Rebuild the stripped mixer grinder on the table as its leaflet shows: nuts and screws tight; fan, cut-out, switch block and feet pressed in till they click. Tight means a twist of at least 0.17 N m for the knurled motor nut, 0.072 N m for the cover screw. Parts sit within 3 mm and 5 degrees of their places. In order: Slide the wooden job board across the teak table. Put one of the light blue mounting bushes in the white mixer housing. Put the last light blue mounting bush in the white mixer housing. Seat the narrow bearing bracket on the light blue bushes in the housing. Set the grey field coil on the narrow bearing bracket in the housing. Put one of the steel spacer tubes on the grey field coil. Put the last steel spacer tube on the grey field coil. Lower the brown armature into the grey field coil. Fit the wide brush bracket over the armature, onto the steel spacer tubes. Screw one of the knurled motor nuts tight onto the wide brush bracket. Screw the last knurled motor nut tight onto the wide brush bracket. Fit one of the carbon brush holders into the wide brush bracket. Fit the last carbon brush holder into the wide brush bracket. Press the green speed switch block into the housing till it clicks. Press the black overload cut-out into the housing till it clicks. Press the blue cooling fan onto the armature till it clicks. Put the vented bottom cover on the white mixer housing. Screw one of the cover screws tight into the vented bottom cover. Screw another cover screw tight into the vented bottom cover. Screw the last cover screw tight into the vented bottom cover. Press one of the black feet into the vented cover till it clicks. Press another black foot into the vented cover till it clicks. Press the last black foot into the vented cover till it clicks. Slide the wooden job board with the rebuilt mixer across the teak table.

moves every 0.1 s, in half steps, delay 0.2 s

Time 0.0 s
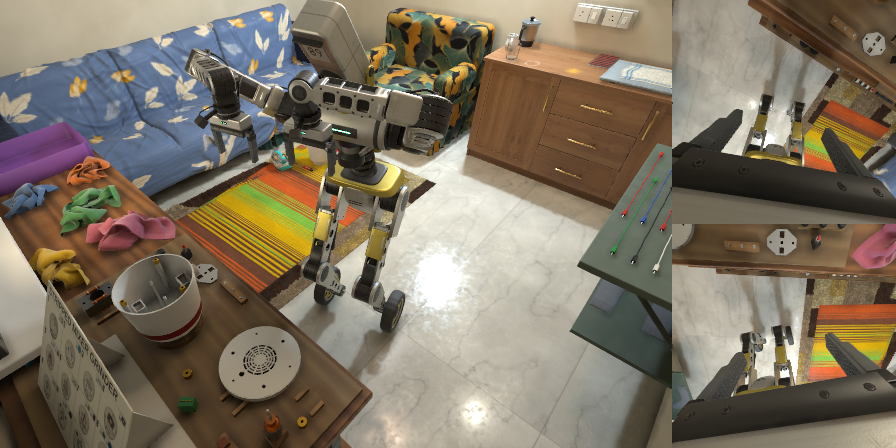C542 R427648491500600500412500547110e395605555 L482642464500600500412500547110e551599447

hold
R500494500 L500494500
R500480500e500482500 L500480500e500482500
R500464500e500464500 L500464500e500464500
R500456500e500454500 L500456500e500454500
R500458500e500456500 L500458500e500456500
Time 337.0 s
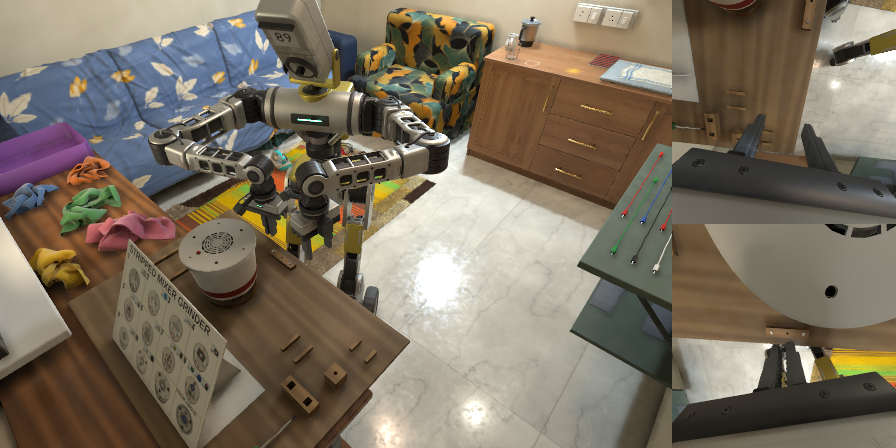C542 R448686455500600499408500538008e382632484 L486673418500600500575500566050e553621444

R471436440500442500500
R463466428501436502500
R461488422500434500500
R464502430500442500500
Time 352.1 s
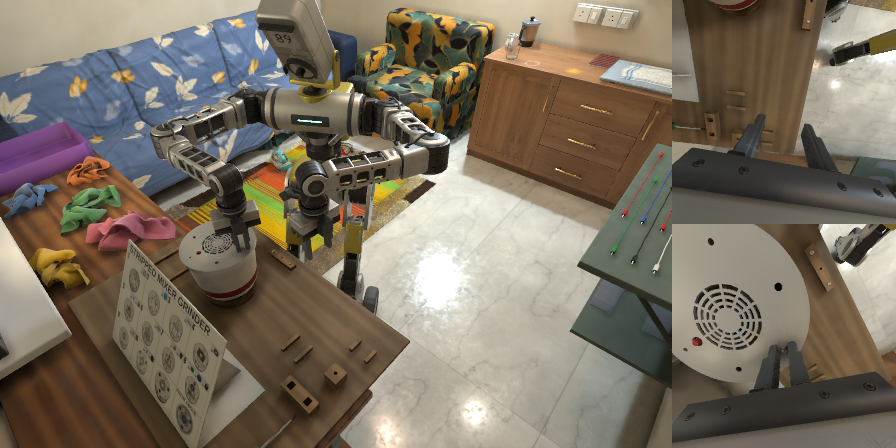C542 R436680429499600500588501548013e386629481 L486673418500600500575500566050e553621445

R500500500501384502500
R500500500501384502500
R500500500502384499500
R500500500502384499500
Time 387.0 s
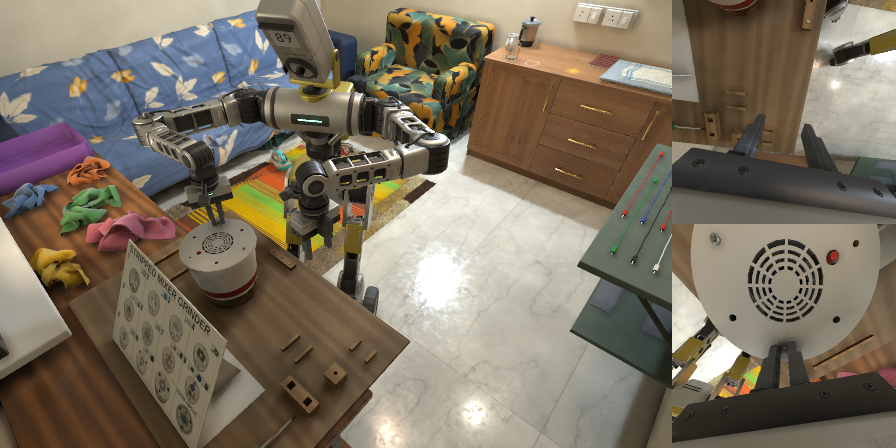C542 R413679455500600499411500454008e363633507 L486673418500600500575500566050e553621444

R500500500500512500500
R500500500500542500500e502492499 Le500502500
R500500500500574500500
R500500500500598500500
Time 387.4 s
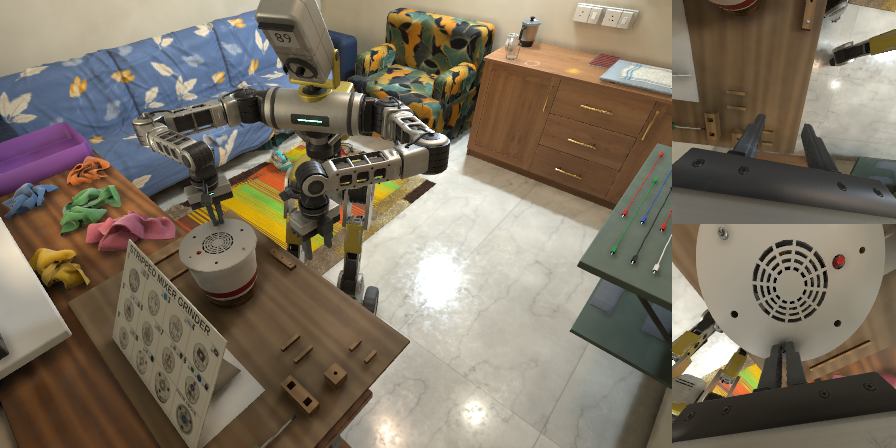C542 R413679455500600499411500454008e363633507 L486673418500600500575500566050e553621444

R500500500500610500500
R500500500500616500500
R500500500500616500500e500494500
R500500500500616500500
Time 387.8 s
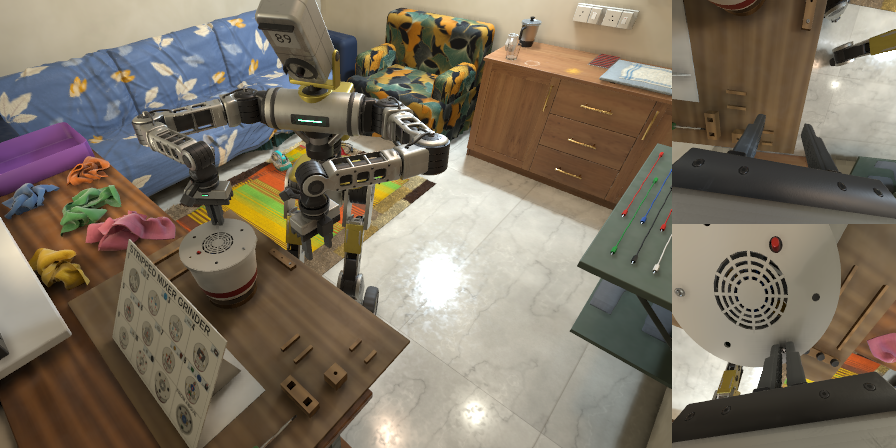C542 R413679455500600499402500518008e363632507 L486673418500600500575500566050e553621444

R500500500500616500500
R500500500500616500500
R500500500500616500500
R500500500500616500500e502492499
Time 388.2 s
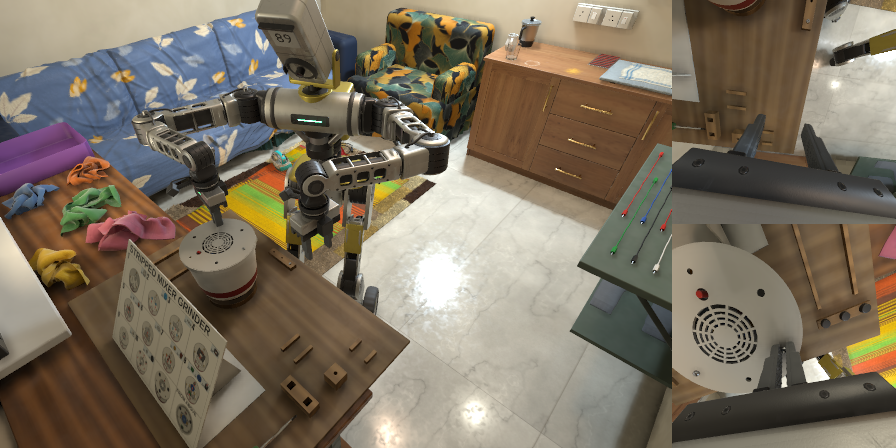C542 R413679455499600500449500586008e363632506 L486673418500600500575500566050e553621444

R500500500500616500500
R500500500498616501500
R500500500498616501500
R500500500500614500500
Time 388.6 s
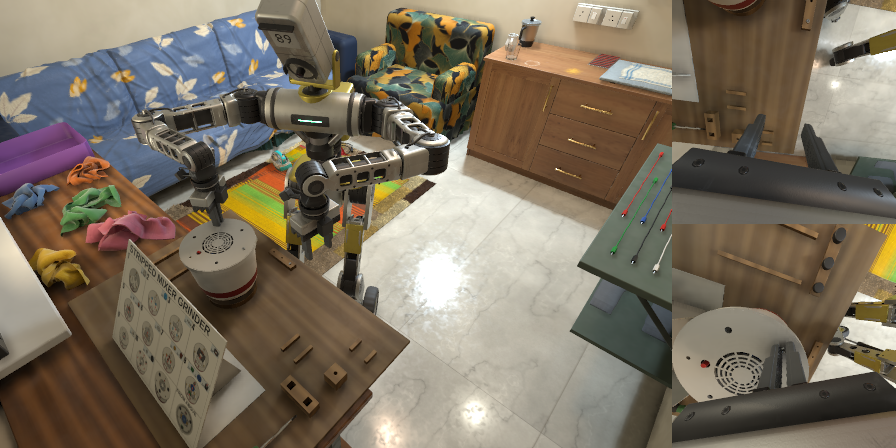C542 R413680455499600501532500595008e364631506 L486673418500600500575500566050e553621444

R500500500500614500500e502494499
R502502499500616500500
R502502499498616501500
R500502500498616501500
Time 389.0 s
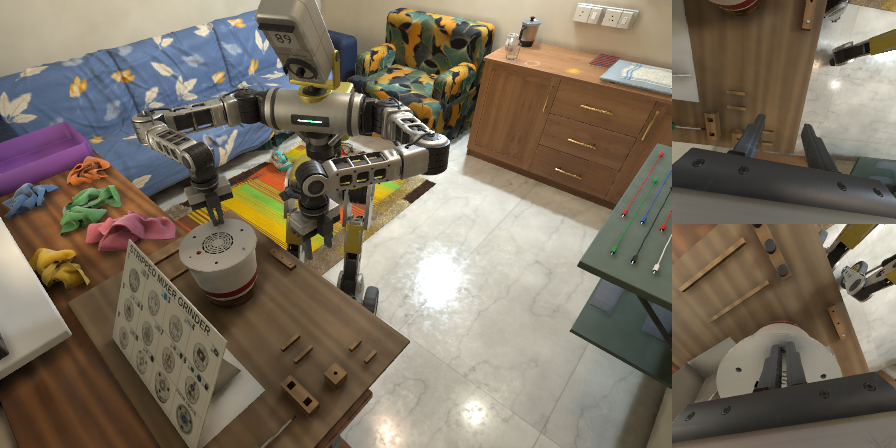C542 R413680455500600501592500539008e363630506 L486673418500600500575500566050e553621444

R500502500500616500500
R500502500500616500500e498492504
R502502499500616500500
R502502499500616500500
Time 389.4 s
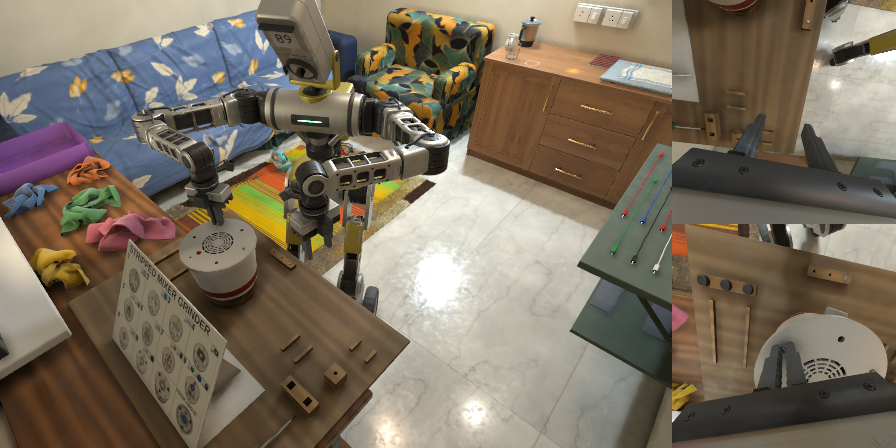C542 R413680455500600500590500456008e363630507 L486673418500600500575500566050e553621444

R502502499500616500500
R500502500500616500500
R500502500500608500500
R500502500500588500500
